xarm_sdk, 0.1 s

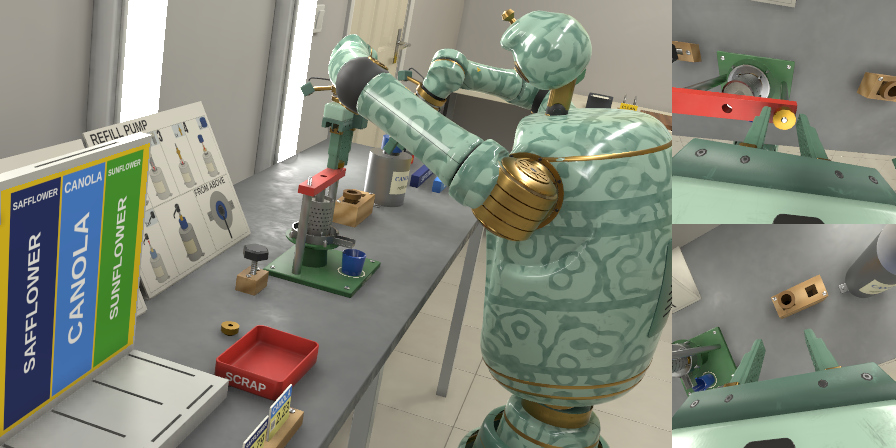R 515 -288 213, 42 -2 -91, -5 -100 0, 56. L 543 -55 208, 0 0 -100, 4 -100 0, 37. Base. Camera -173 1468 639, 40 -86 -32, -88 -46 15
right.set_servo_cartesian([515.4, -287.8, 212.8, 179.9, -25.0, -2.8])
right.set_gripper_position(432)
left.set_servo_cartesian([542.9, -55.0, 207.9, 179.8, 0.1, 2.4])
left.set_gripper_position(286)
base.move(0.0, 0.0, 0.0)

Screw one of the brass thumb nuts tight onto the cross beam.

left.set_servo_cartesian([543.1, -54.3, 207.0, 180.1, 0.0, 30.4])
base.move(0.0, -0.2, 0.0)
